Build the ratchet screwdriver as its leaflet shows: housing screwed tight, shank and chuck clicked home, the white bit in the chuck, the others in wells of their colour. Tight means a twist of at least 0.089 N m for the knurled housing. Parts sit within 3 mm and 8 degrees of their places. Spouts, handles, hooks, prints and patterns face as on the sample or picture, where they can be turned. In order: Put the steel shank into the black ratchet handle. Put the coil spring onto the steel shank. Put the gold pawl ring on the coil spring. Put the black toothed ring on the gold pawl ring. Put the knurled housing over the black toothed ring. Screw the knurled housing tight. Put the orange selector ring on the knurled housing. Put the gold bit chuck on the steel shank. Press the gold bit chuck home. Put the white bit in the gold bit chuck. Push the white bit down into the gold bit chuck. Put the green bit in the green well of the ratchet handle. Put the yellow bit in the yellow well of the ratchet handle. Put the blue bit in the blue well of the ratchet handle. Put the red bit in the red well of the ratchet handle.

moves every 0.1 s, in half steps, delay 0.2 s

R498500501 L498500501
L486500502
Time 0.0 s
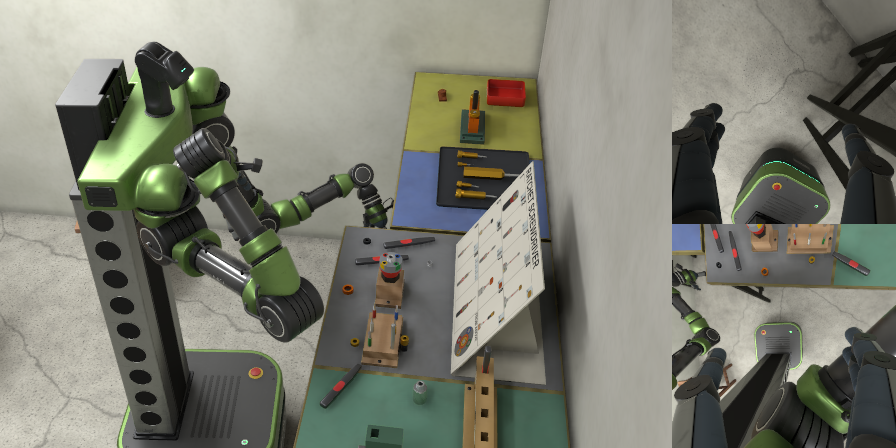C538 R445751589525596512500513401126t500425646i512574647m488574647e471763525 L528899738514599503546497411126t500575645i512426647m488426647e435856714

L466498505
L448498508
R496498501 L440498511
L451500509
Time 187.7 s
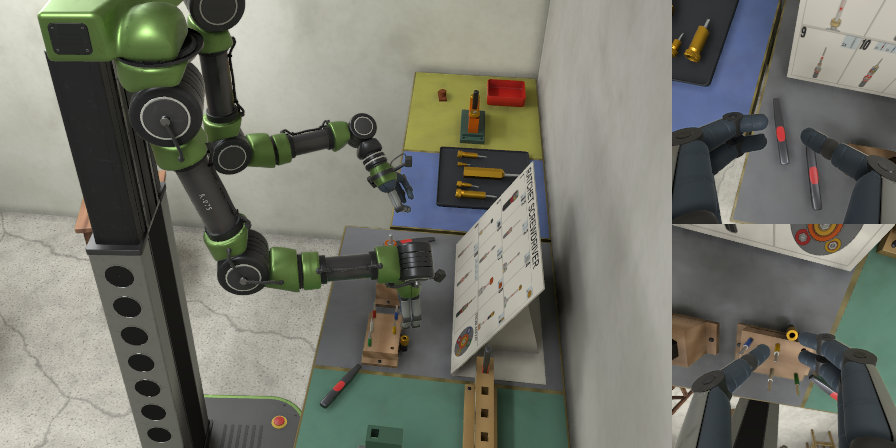C538 R534815569503600501516501401030t500476645i512524646m488523646e448749543 L541805661557582498496500400032t500525630i512476631m488476631e429752651

Rt500500501i500498501m500499501
Rt500502500i500498500m500498500
Rt500499500m500500501
hold
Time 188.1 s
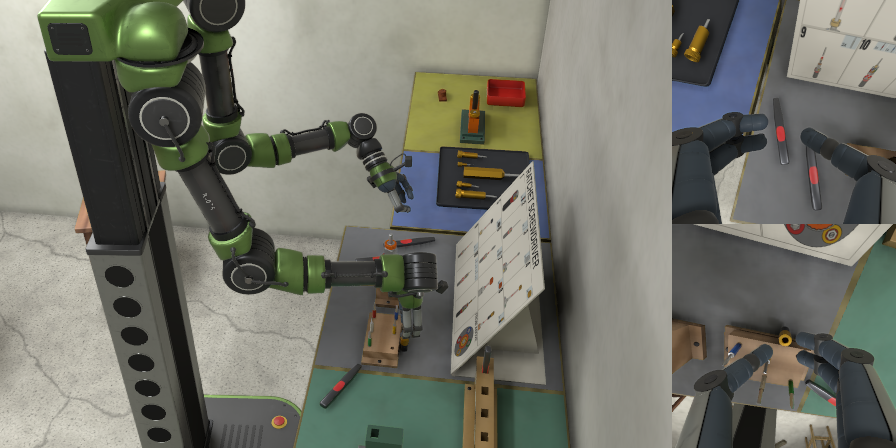C538 R534819567500600500516500401025t500479645i512521647m488521647e451748543 L541805661557582498496500400032t500525630i512476631m488476631e429752651

hold
hold
Rm500500499
R498498501
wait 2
R498514501500502500500
R497528499
R497540499
R497542499
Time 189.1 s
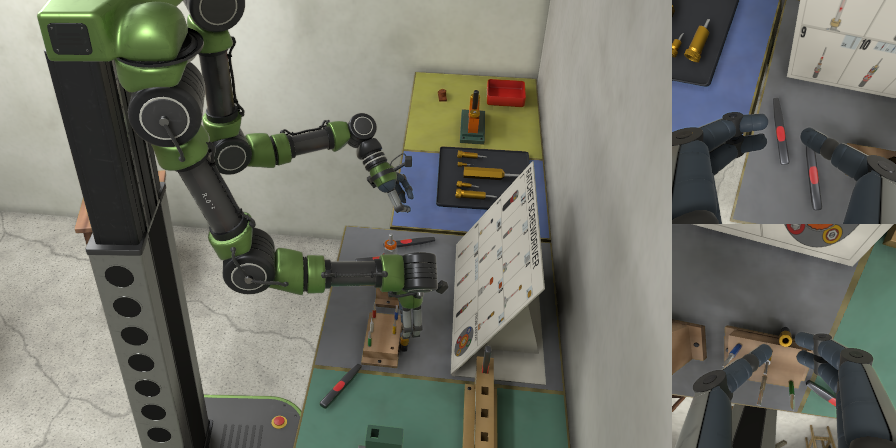C538 R534820567500600500515500401026t500478645i512521646m488521646e451748543 L541805661557582498496500400032t500525630i512476631m488476631e429752651

R497536499
R497528499
R498520501
R498516501
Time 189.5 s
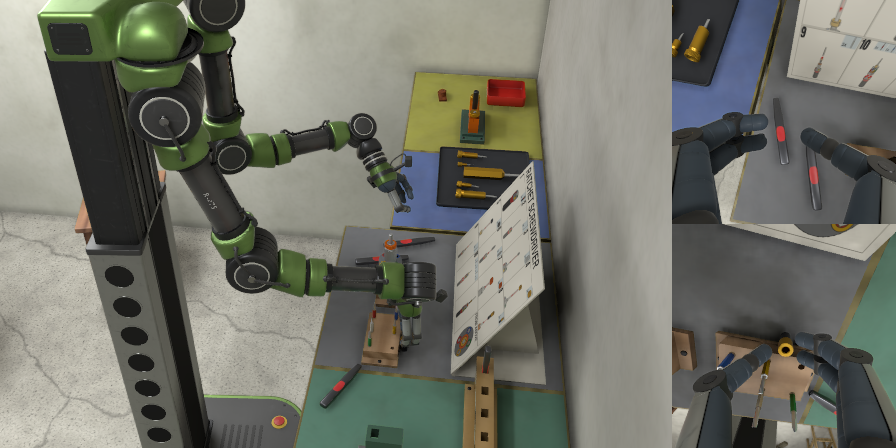C538 R534826567500600500515500401026t500478645i512521646m488521646e453747543 L541805661557582498496500400032t500525630i512476631m488476631e429752651

R498510501
hold
hold
hold
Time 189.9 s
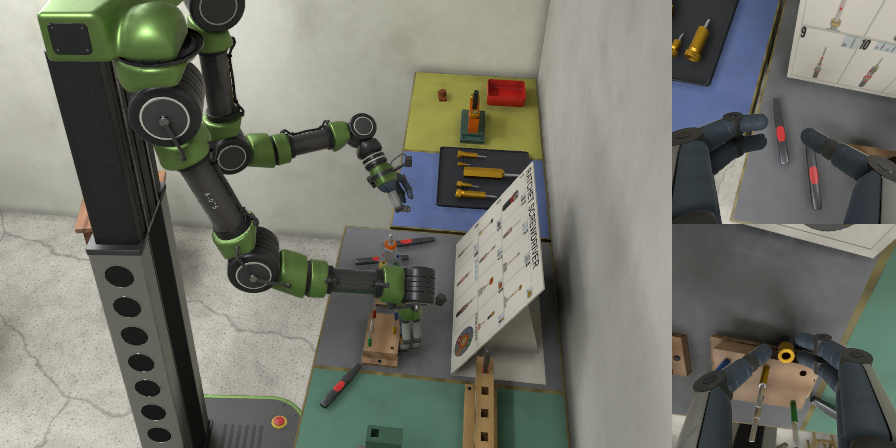C538 R534829567500600500515500401026t500478645i512521646m488521646e454747543 L541805661557582498496500400032t500525630i512476631m488476631e429752651

hold
Rt500504500i500496500m500496500
hold
Ri500496500m500496500
Rt500504500i500496500m500496500
Rt500504500i500496500m500496500
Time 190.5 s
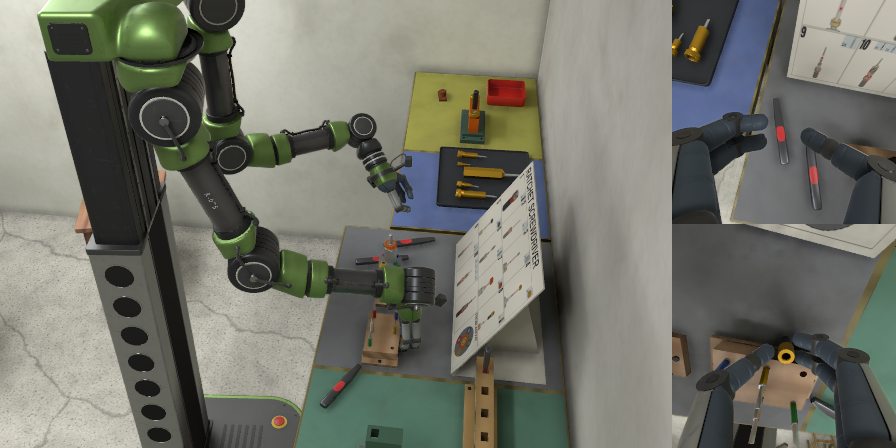C538 R534829567500600500515500401020t500481645i512518646m488518646e454747543 L541805661557582498496500400032t500525630i512476631m488476631e429752651

Ri500496500m500496500
Rt500504500i500495500m500496500
Rt500499500m500501500
Ri500495500m500501500
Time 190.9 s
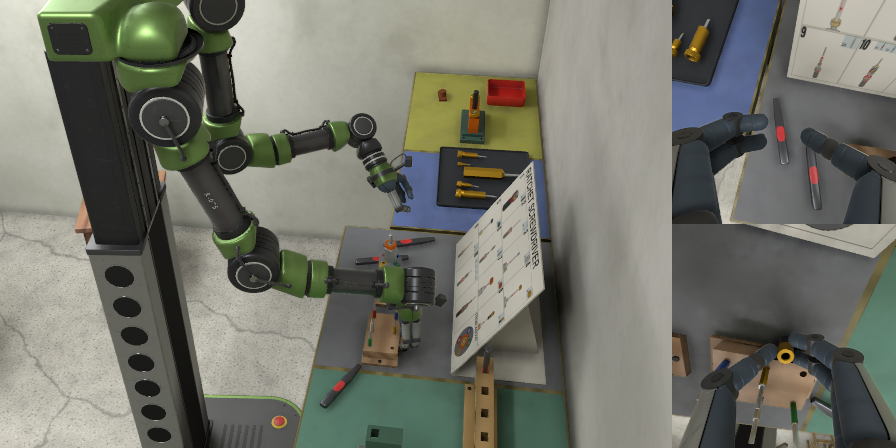C538 R534829567500600500515500401013t500484645i512513646m488515647e454747543 L541805661557582498496500400032t500525630i512476631m488476631e429752651

Ri500495500
Ri500495500
Ri500498500m500499500
Rt500503499i500499499m500496499
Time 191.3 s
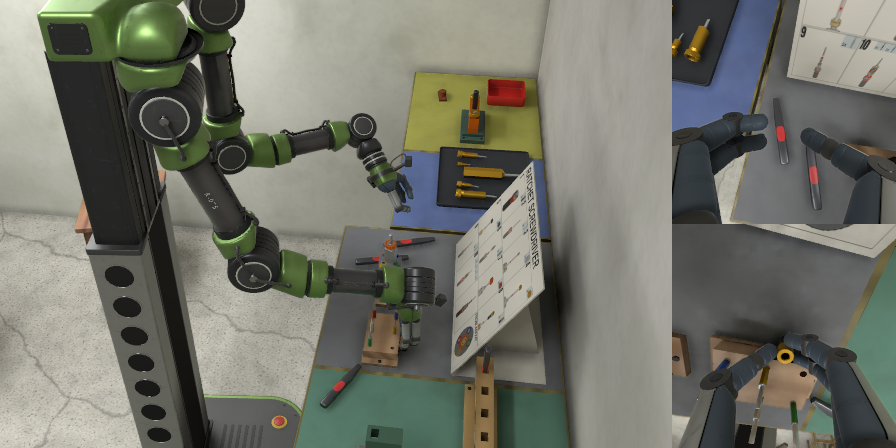C538 R534829567500600500515500401012t500483645i512508647m488516647e454747543 L541805661557582498496500400032t500525630i512476631m488476631e429752651

Rt500505499i500498499m500495499
Rt500504499i500499499m500497499
Rm500497499
Rt500503499i500498499m500496498
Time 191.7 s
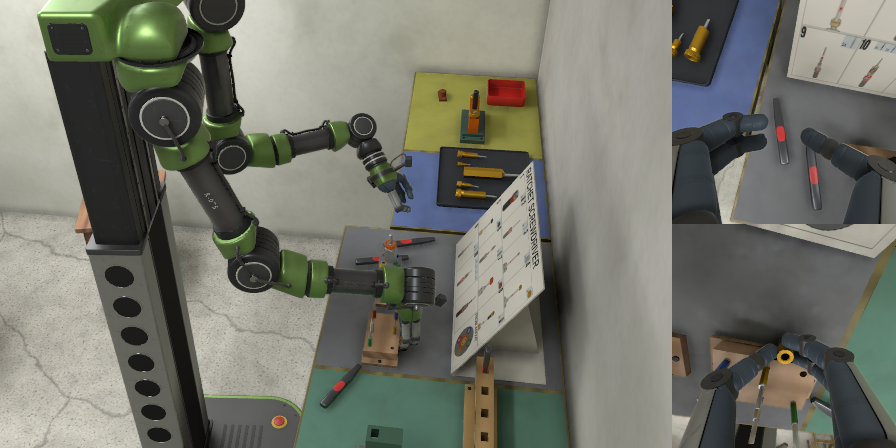C538 R534829567500600500515500401008t500485645i512506646m488515647e454747543 L541805661557582498496500400032t500525630i512476631m488476631e429752651

Rt500504498m500495498
Rt500505498
Ri500498499m500495498
Rm500494498
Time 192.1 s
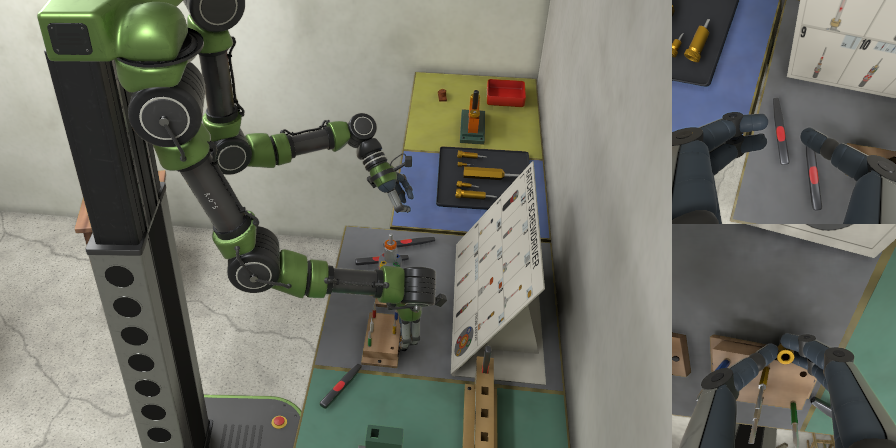C538 R534829567500600500515500401007t500486645i512505646m488515646e454747543 L541805661557582498496500400032t500525630i512476631m488476631e429752651

R499496498
R500490500
R502482499
R504474499t500505499m500493498
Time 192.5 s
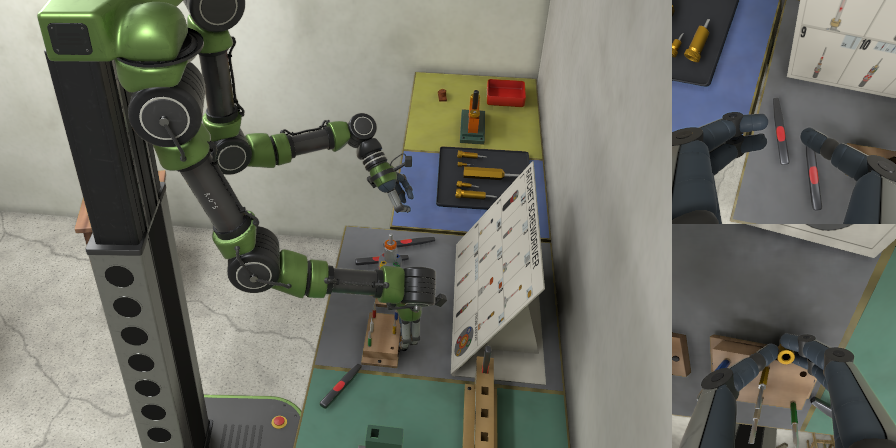C538 R534829567500600500515500401007t500486644i512505645m488515646e454747543 L541805661557582498496500400032t500525630i512476631m488476631e429752651

R504476499
Rt500505498i500498499
R499490498t500506498i500497499
Rm500492497
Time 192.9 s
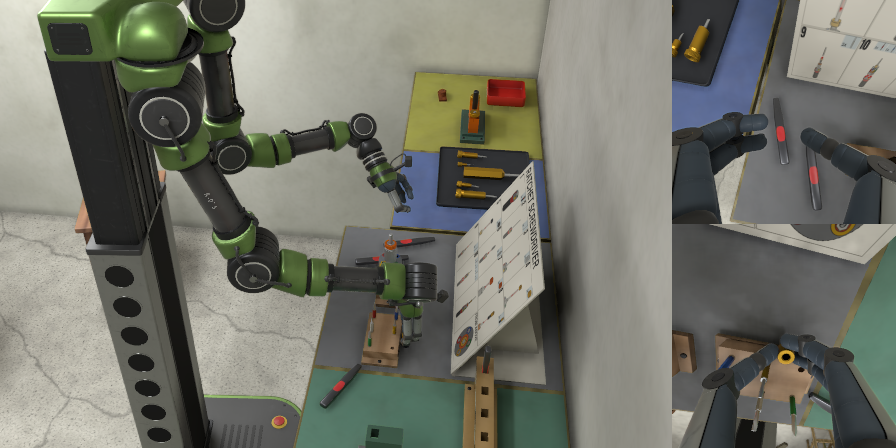C538 R534825567500600500515500401007t500486645i512505645m488515647e454747543 L541805661557582498496500400032t500525630i512476631m488476631e429752651

hold
Rm500491497
Rt500506498
R497490505501500497500
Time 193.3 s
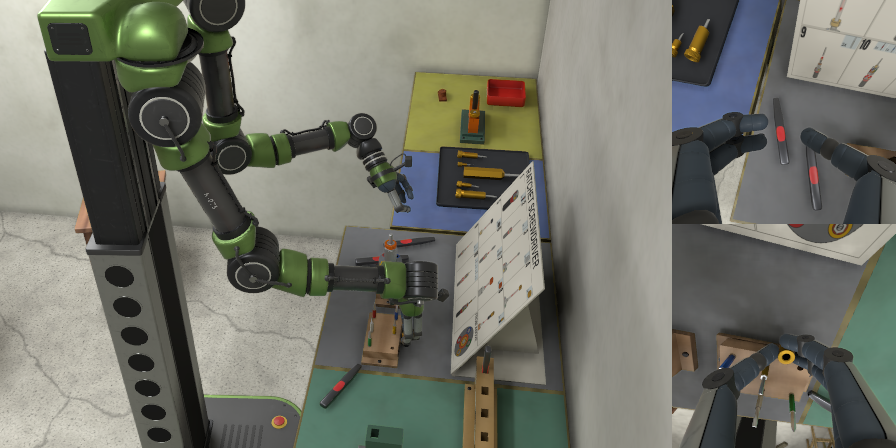C538 R535825566500600500515500401006t500486645i512504645m488515647e454747543 L541805661557582498496500400032t500525630i512476631m488476631e429752651

R495472512503500495500
R495446523505500490500
R491420532506500486500
R488398542508500481500
R487382546510500478500
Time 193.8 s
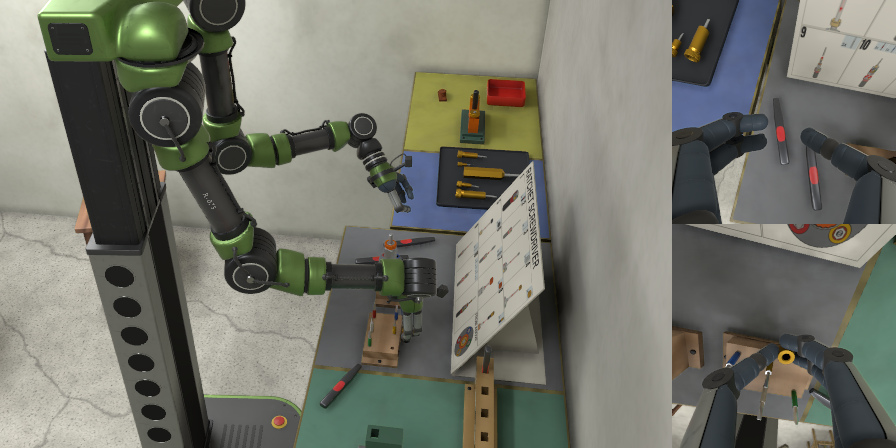C538 R535821568502600501515501401006t500486645i512504645m488514647e451748543 L541805661557582498496500400032t500525630i512476631m488476631e429752651

R487374550510500478500
R485370553510498478500
R485370553510498478500
R488370554509498476500
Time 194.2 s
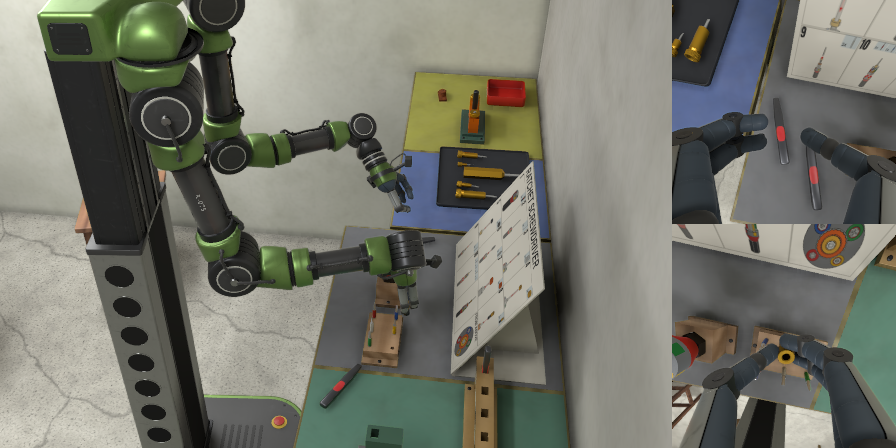C538 R533805575513599506515504401006t500486645i512504645m488514647e443750543 L541805661557582498496500400032t500525630i512476631m488476631e429752651

R487380557508500481500
R488392561506500486500
R487412565503500495500
R487432571497500505500
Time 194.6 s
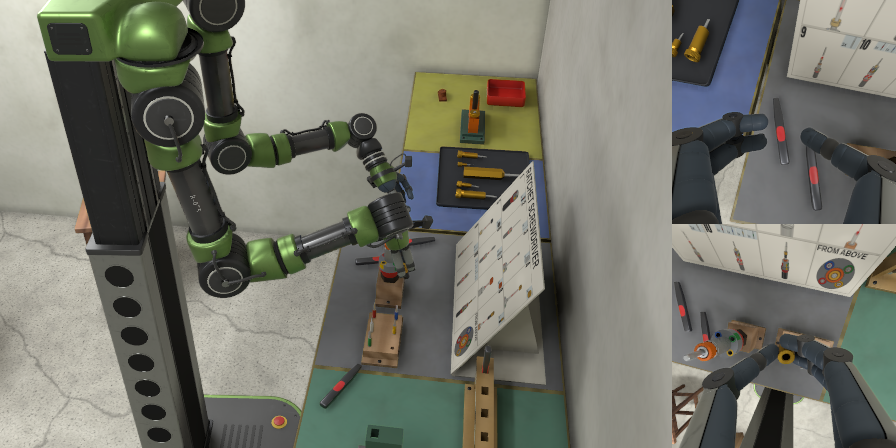C538 R532785584525596510516506402006t500486645i512504645m488514647e438751544 L541805661557582498496500400032t500525630i512476631m488476631e429752651

R487456578492498515500
R489478585489498525500
R490498587485498532500
R489510590482500537500
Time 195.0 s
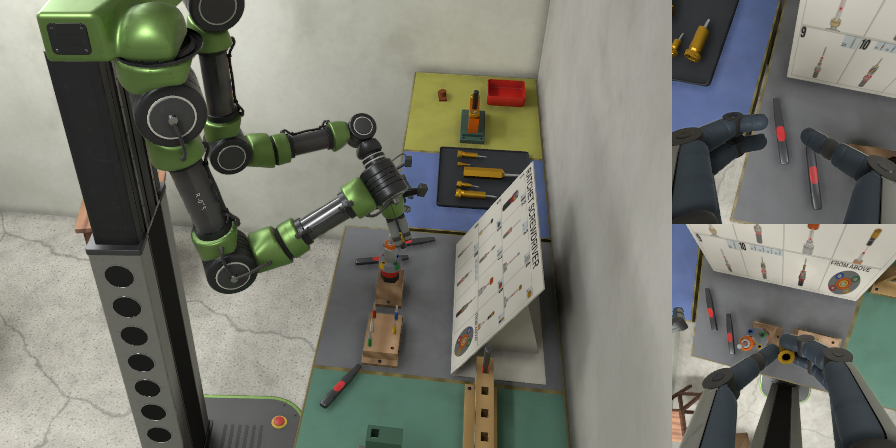C538 R530773594525596510517506402006t500486645i512504645m488514647e442750547 L541805661557582498496500400032t500525630i512476631m488476631e429752651

R490518581482500535500i500499500m500491496
R490520566486500530500
R493526544490500520500
R493530525
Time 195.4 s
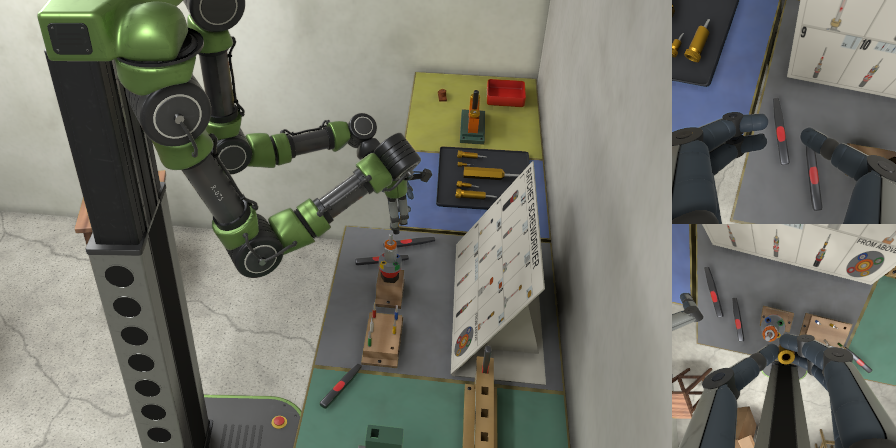C538 R529774608507600501517500401006t500486645i512504645m488514647e454746555 L541805661557582498496500400032t500525630i512476631m488476631e429752651

R495528510497500505500
R497518503
hold
hold
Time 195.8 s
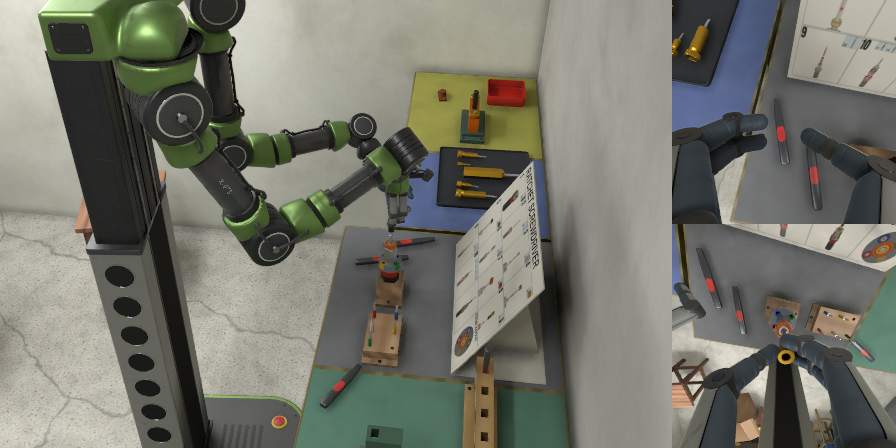C538 R528778614498600496517497401006t500486645i512504645m488514646e458744559 L541805661557582498496500400032t500525630i512476631m488476631e429752651

hold
hold
R499502498
R499506496
R499512496
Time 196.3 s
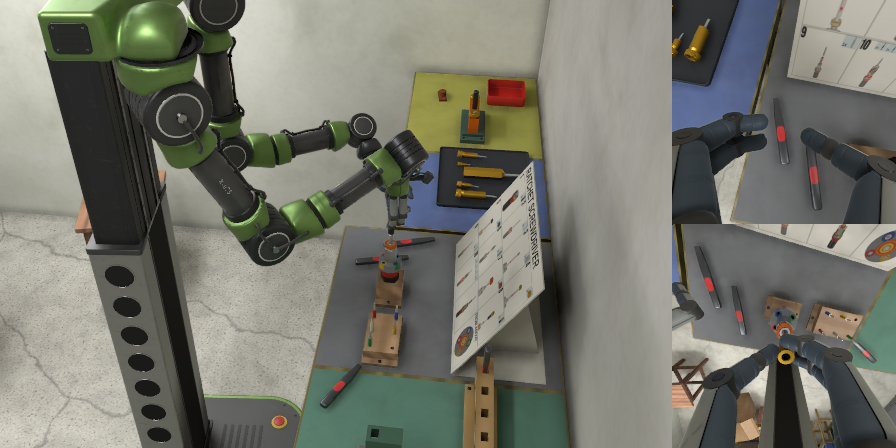C538 R528779614498600496517497401006t500486645i512504645m488514646e458744559 L541805661557582498496500400032t500525630i512476631m488476631e429752651

R499516496
R499520498
R497520499
R497514499
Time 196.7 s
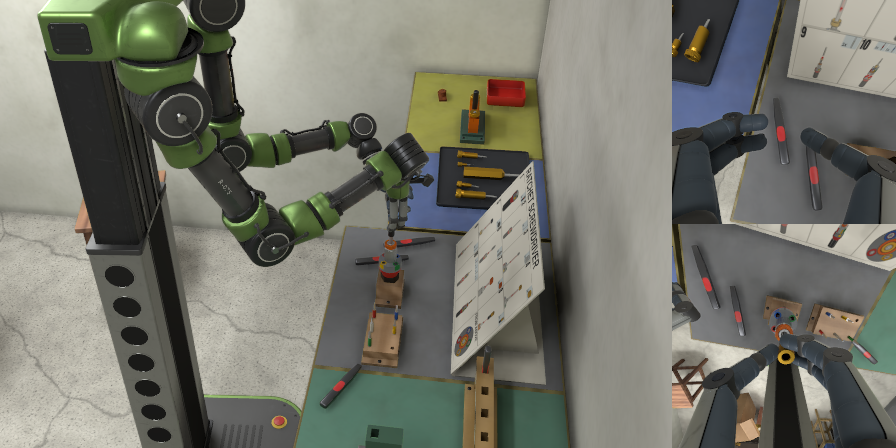C538 R528782614498600496517497401006t500486645i512504645m488514646e458744559 L541805661557582498496500400032t500525630i512476631m488476631e429752651

hold
hold
hold
Rt500505498m500493498
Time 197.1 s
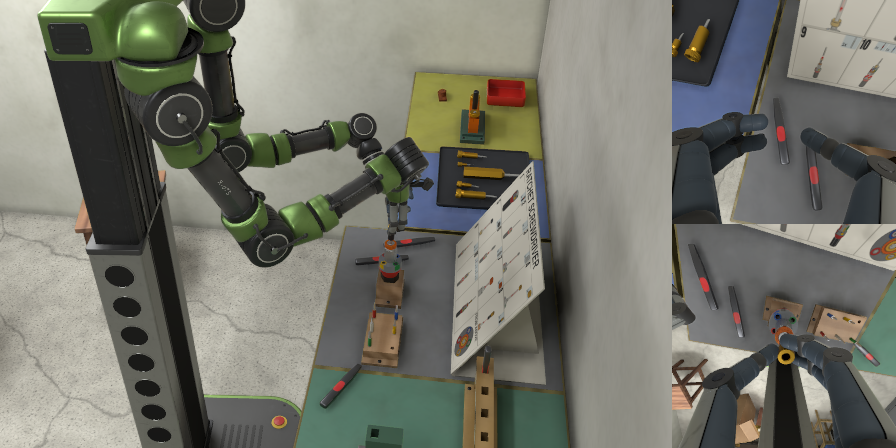C538 R528784614498600496517497401006t500486645i512504645m488514646e457744558 L541805661557582498496500400032t500525630i512476631m488476631e429752651

Rt500502499i500499500m500498499
Rt500499500i500501500m500501500
Rt500498500i500503500m500502500
Rt500496500i500504500m500503500
Rt500496500i500505500m500504500
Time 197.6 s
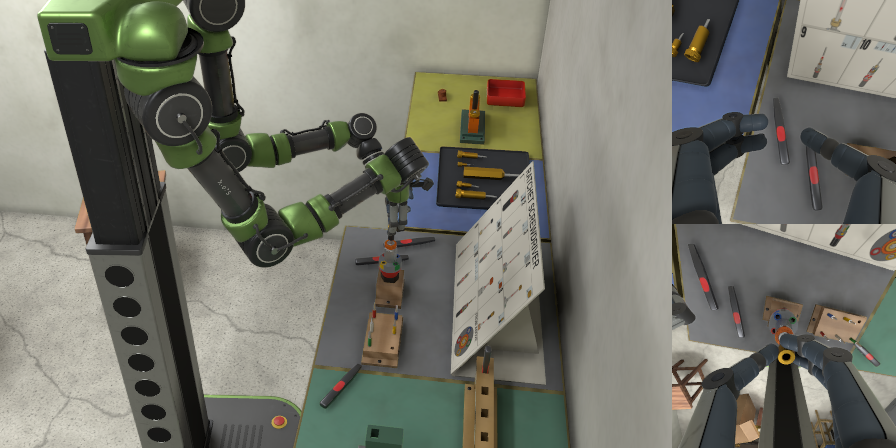C538 R528784614498600496517497401007t500486645i512504646m488516646e457744558 L541805661557582498496500400032t500525630i512476631m488476631e429752651

Rt500488501i500519501m500512500
Rt500481501i500526501m500519500
Rt500476500i500528501m500523500
Rt500484500i500521500m500515500
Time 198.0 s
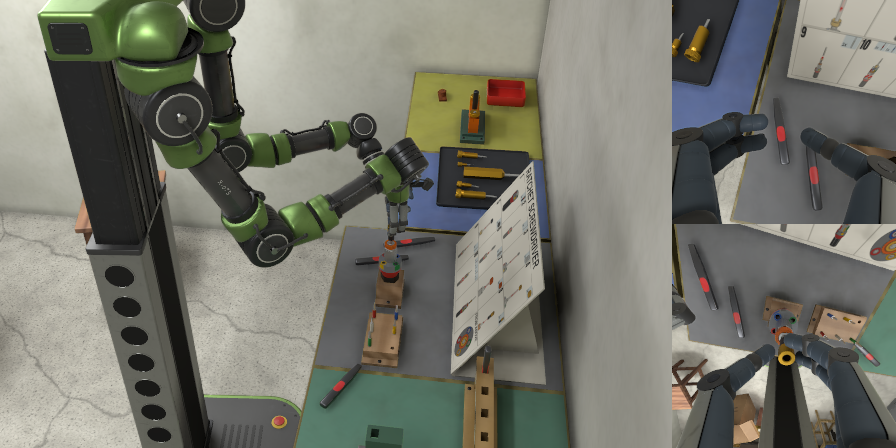C538 R528784614498600496517497401019t500480645i512512646m488521647e457744558 L541805661557582498496500400032t500525630i512476631m488476631e429752651

hold
hold
hold
R495500497502502499500
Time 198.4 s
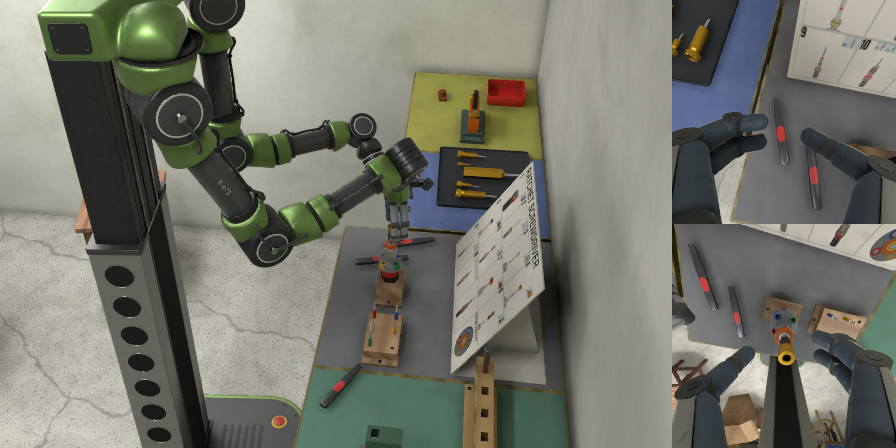C538 R528784614498600496517497401065t500458646i512539647m488541647e457744558 L541805661557582498496500400032t500525630i512476631m488476631e429752651

R494502495504502499500
R492502494506504498500
R492504494505506496500
R490506495
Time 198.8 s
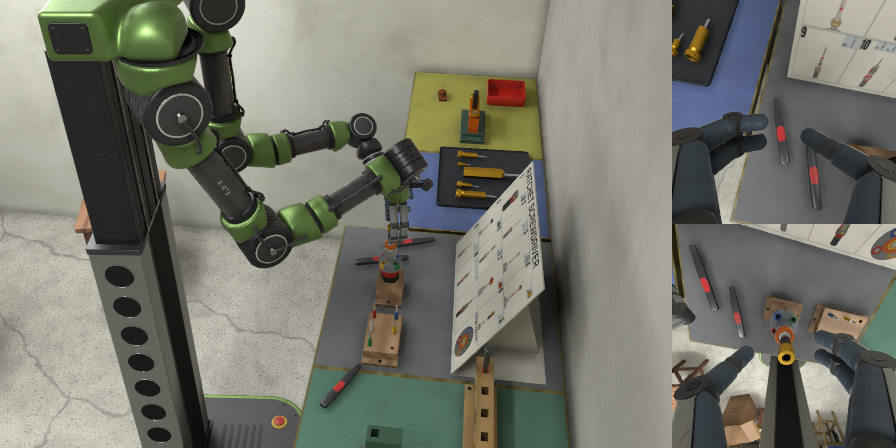C538 R528784614498600497516498401067t500458646i512541646m488541647e457745558 L541805661557582498496500400032t500525630i512476631m488476631e429752651

R492512496503504497500
R495524497
R495538497
R497548497
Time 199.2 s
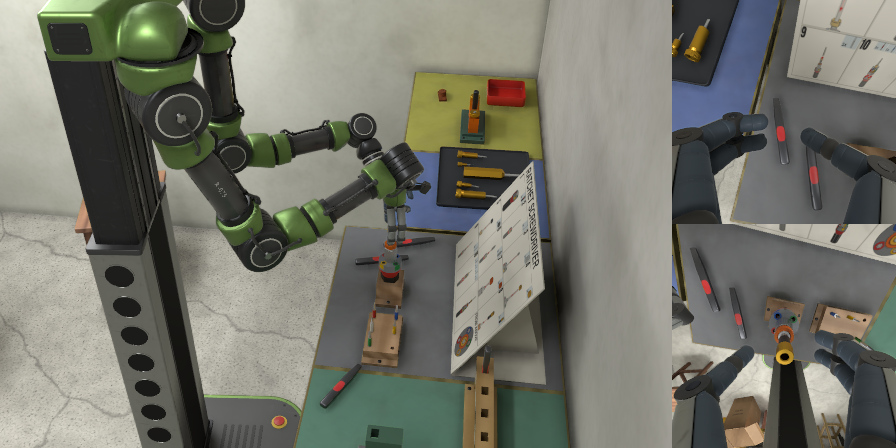C538 R527785613500600500513500401067t500458646i512541646m488541647e454746556 L541805661557582498496500400032t500525630i512476631m488476631e429752651

R497552499
R497552499
R497552499
R497552499
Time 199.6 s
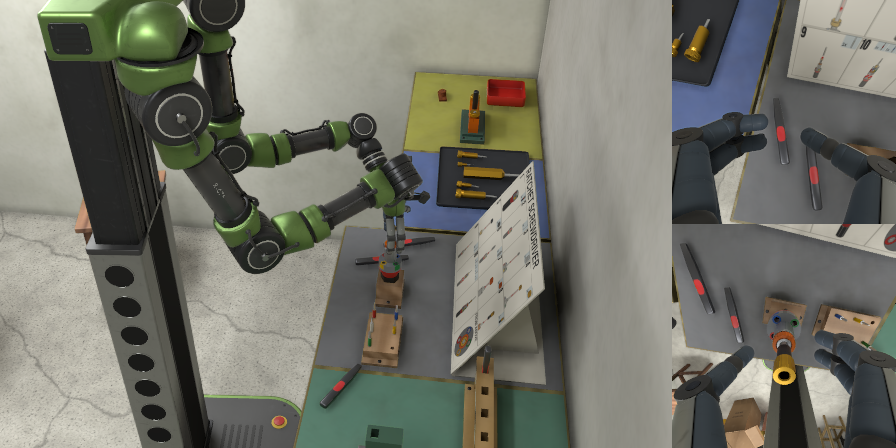C538 R527793613500600500513500401067t500458646i512541646m488541647e453746556 L541805661557582498496500400032t500525630i512476631m488476631e429752651

R497552499
R497548499
R497542499
R497536499
